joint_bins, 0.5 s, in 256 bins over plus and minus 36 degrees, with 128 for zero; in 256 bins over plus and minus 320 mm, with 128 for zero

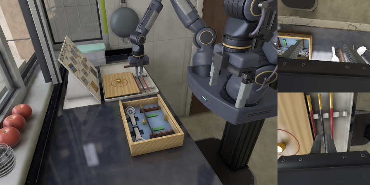R joints 20 32 12 112 -42 41 -67, 418 -278 46, 0 0 -100, -100 0 0, 14. L joints -17 -10 -25 109 -25 79 -3, 311 347 276, 0 0 -100, 0 100 0, 110. Torso joints 524. Base. Camera 639 733 557, -18 -84 -52, -97 23 -4

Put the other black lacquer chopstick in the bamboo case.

126 138 123 128 120 119 134 0 128 128 128 128 128 128 128 255 128 128 128 128
